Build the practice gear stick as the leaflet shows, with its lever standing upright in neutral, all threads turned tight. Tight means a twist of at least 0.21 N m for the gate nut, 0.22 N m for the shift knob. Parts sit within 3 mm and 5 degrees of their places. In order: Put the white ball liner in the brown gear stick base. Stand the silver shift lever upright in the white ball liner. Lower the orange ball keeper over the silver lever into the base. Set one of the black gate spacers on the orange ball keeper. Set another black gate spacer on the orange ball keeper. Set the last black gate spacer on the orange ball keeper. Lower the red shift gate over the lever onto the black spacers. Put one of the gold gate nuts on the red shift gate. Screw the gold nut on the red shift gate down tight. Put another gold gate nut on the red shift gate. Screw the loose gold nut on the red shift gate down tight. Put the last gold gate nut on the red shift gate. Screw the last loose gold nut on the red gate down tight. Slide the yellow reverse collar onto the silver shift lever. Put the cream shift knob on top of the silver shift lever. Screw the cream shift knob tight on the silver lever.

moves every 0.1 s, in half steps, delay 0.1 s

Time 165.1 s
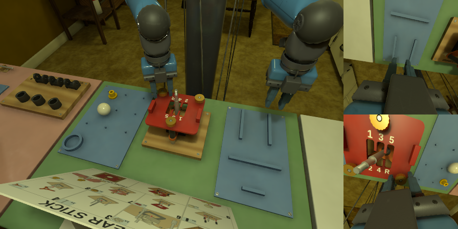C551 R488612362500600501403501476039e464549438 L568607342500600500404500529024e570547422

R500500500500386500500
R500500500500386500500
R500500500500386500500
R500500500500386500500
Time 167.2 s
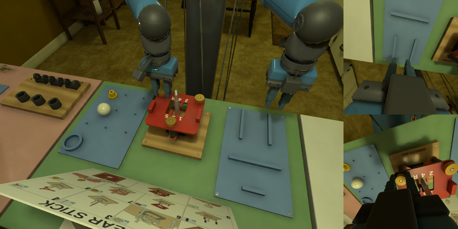C551 R488612362500600500589500455029e464549438 L568607342500600500404500529024e570547422

R500500500500616500500
R498500501500616500500
R498500501500616500500
R498500501500616500500
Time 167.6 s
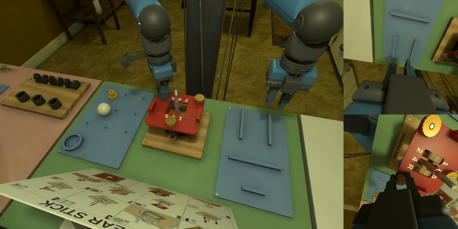C551 R488612362500600500522500402029e464549438 L568607342500600500404500529024e570547422

R498500501500616500500
R498500501500618500500
R498500501500616500500
R498500501500616500500
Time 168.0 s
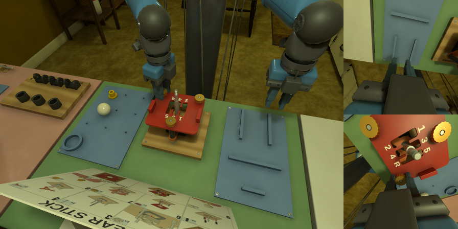C551 R488612362500600500438500422029e464549438 L568607342500600500404500529024e570547422

R498500501500616500500
R498500501500616500500
R498500501500618500500
R500500503500616500500
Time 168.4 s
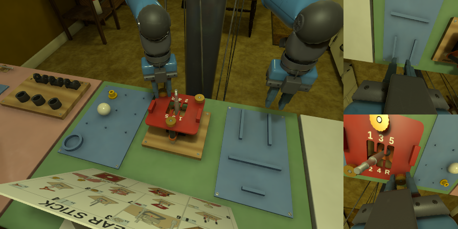C551 R488612362500600500400500498029e464549438 L568607342500600500404500529024e570547422

R500500503500616500500
R500500503500616500500
R501500502500616500500
R501500502499610498500
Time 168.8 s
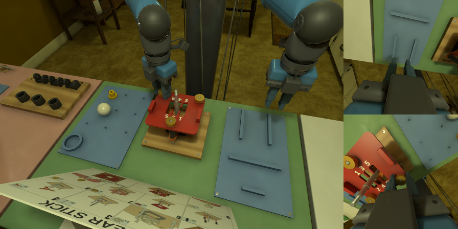C551 R488612362500600500435500576029e464549438 L568607342500600500404500529024e570547422

R500500500500486500500
hold
hold
R500500500500496500500
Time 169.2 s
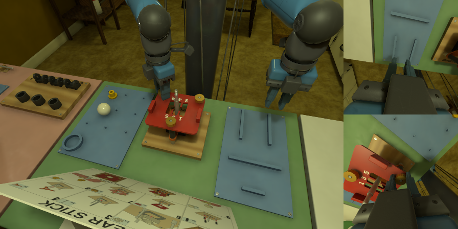C551 R488612362500600500449500586029e464549438 L568607342500600500404500529024e570547422

hold
R500500500500504500500
R500500500500540500500
R500500500500584500500
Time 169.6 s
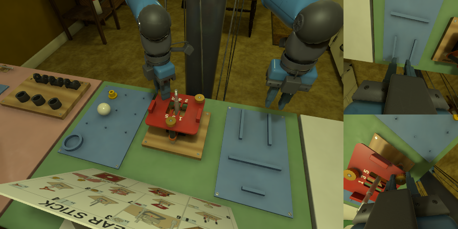C551 R488612362500600500452500588029e464549438 L568607342500600500404500529024e570547422

R500500500500604500500
R498500501500608500500
R498500501500608500500
R498500501500604500512
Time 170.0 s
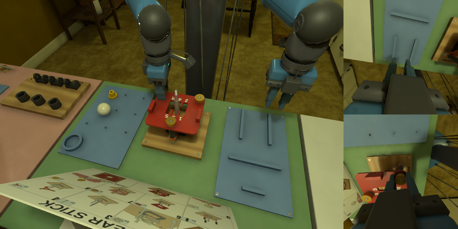C551 R488612362500600500526500597030e464549438 L568607342500600500404500529024e570547422

R500500500500568500500
R500500500500526500500
hold
hold
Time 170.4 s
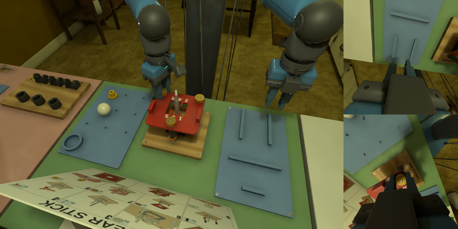C551 R488612362500600500562500579037e464549438 L568607342500600500404500529024e570547422

hold
hold
hold
R500484500500498500500
R497468502500496500500
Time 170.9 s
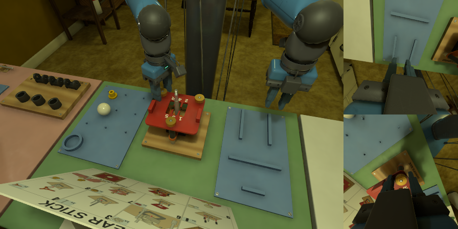C551 R488612362500600500562500578042e464549438 L568607342500600500404500529024e570547422

R484466509500494500500
R472474515500492500500
R456482524500490500500
R439492532500486500500
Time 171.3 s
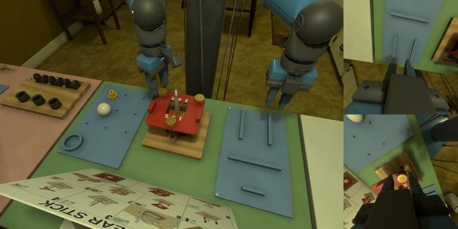C551 R485606364500600500558500581042e464549441 L568607342500600500404500529024e570547422

R425516539501484502500
R414536545501484502494
R410546546500484500500
R410550546498484501500
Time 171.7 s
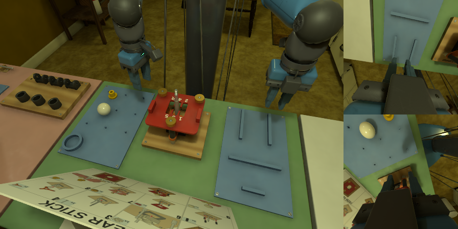C551 R469608372500600500549500587042e465548451 L568607342500600500404500529024e570547422

R409552548500484503500
R411552547500484503500
R416552544500484503500
R424550538500486503500
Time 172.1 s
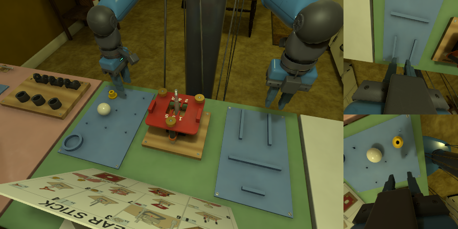C551 R449619382501600500538500592036e475546456 L568607342500600500404500529024e570547422

R436542531501488502500
R450536523501490502500
R467528516
R480518510500498503500
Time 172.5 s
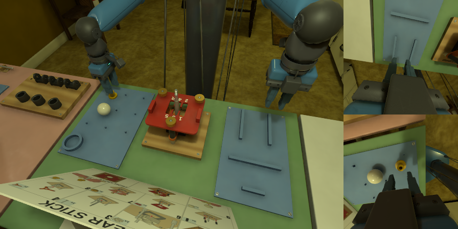C551 R435629389501600500529500596036e480547451 L568607342500600500404500529024e570547422

R491508504
hold
hold
R496516501
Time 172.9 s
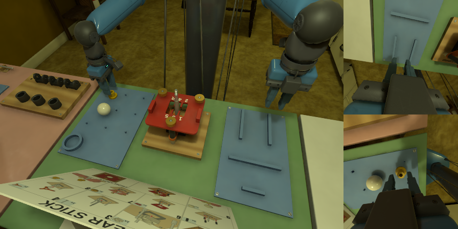C551 R432632391500600499528501596036e480547449 L568607342500600500404500529024e570547422

R492530503502500499500
R495530504
R498524501500500500476
R500516500
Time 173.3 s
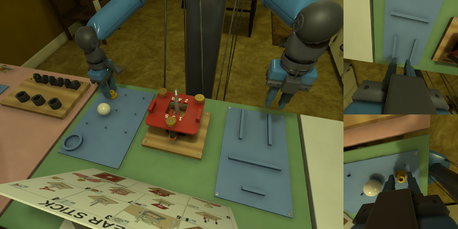C551 R431637391500600500528500596036e479547447 L568607342500600500404500529024e570547422

R500506500
R501502502
hold
hold
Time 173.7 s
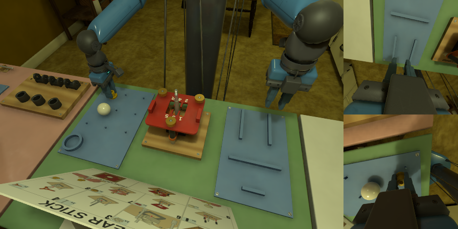C551 R431639391500600500528500596020e479548447 L568607342500600500404500529024e570547422

hold
hold
R502484499
R506464495500498500500
R515444489500492500500
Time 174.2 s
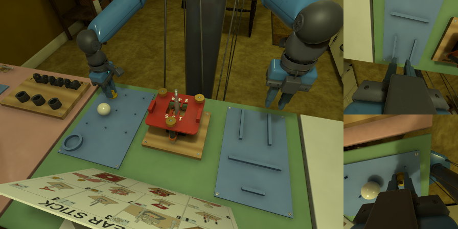C551 R432637391500600500528500596020e479547447 L568607342500600500404500529024e570547422

R523430484500486500500
R537418476500476500500
R550410467502464499500
R564414459502454499500
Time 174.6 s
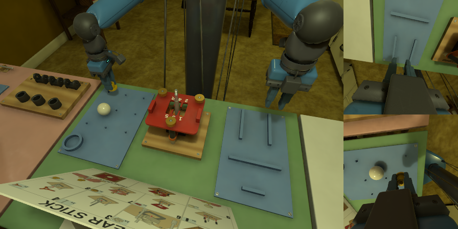C551 R437622387499600500518500598020e480546453 L568607342500600500404500529024e570547422

R574420452500446497500
R579426445500440497500
R584430442500438497500
R588434441499438498500
